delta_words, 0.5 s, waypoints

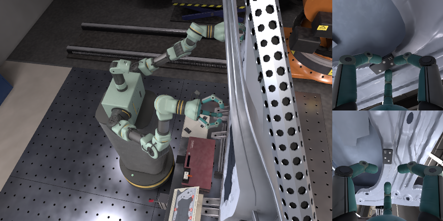R 154 820 521, 97 1 -25, -10 -89 -45, 47, tips 0 -32 133, 27 16 133, -27 16 133. L 317 792 972, 99 0 -13, 13 -3 99, 31, tips 0 23 131, 22 -10 133, -21 -10 132. Base. Camera 2492, -7 83 56, 100 9 0

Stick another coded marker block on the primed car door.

R right 0 open 1t500500500i500500500m500500499 L right 12 up 1 near 2 close 15t500500500i494500498m505500498 B500500500
